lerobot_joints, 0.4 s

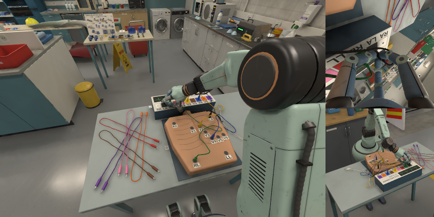R joints 10 18 103 67 46 -110, 561 62 117, 44 57 -69, 43 54 72, 10, tips 0 -18 146, 11 1 146, -10 1 145. Torso joints 186. Base. Head -13 46. Camera 56 192 587, 68 -16 -72, -22 -97 0
{"j1.pos": 10.1, "j2.pos": 18.0, "j3.pos": 103.0, "j4.pos": 67.1, "j5.pos": 46.0, "j6.pos": -109.9, "grip.pos": 7, "thumb_x.pos": 0.0, "thumb_y.pos": -17.6, "thumb_z.pos": 146.2, "index_x.pos": 10.6, "index_y.pos": 1.5, "index_z.pos": 145.6, "middle_x.pos": -10.2, "middle_y.pos": 0.8, "middle_z.pos": 145.2, "t1.pos": 185.9, "forward.pos": 0.0, "left.pos": 0.0, "turn_left.pos": 0.0, "pan.pos": -12.9, "tilt.pos": 45.8}

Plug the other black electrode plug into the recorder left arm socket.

{"j1.pos": 10.2, "j2.pos": 18.7, "j3.pos": 103.7, "j4.pos": 68.2, "j5.pos": 45.5, "j6.pos": -111.5, "grip.pos": 0, "thumb_x.pos": 0.0, "thumb_y.pos": -17.5, "thumb_z.pos": 147.1, "index_x.pos": -5.3, "index_y.pos": -0.8, "index_z.pos": 138.0, "middle_x.pos": 5.8, "middle_y.pos": -0.6, "middle_z.pos": 137.6, "t1.pos": 185.8, "forward.pos": -0.1, "left.pos": 0.0, "turn_left.pos": 0.0, "pan.pos": -12.8, "tilt.pos": 45.8}
